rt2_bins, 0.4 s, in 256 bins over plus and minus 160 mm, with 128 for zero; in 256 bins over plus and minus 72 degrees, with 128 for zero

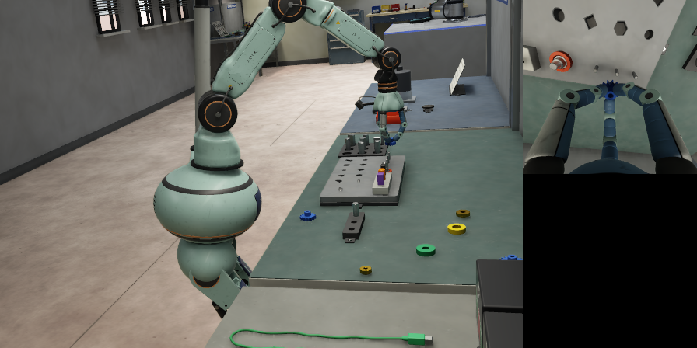R 509 27 98, -1 0 -100, 64 77 0, 12, tips 0 -13 146, 12 7 146, -14 8 146. Base. Camera 30 -1770 572, 3 96 -29, 99 -7 -11

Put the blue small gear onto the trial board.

0 134 164 111 127 128 128 255 128 128 128 128 129 128 129 129 128 128 128 128
